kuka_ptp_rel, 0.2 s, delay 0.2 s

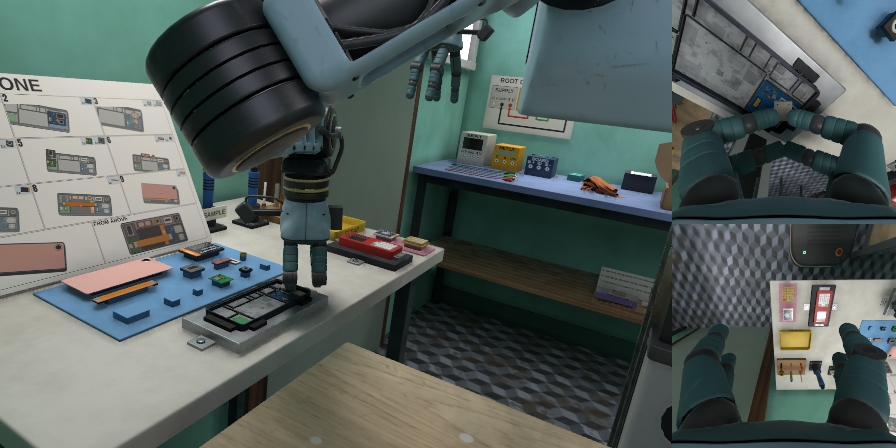R joints -9 126 16 130 122 -72 -47, 355 -270 1122, 0 0 -100, 0 100 0, 112, tips 19 -66 131, 19 66 131, -19 66 131, -19 -66 131. L joints 44 42 -78 113 -125 84 15, 348 118 840, -5 -4 -100, 59 -80 0, 6, tips 19 10 109, 19 -12 110, -19 -6 107, -19 6 107. Torso joints 775. Base. Camera -9 659 1119, 49 -83 -26, -84 -53 11

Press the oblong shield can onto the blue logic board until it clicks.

L: PTP_REL {A1 -2.35, A2 -0.76, A3 2.88, A4 -0.25, A5 -1.98, A6 0.69, A7 15.55}
L: GRIP(0.0)
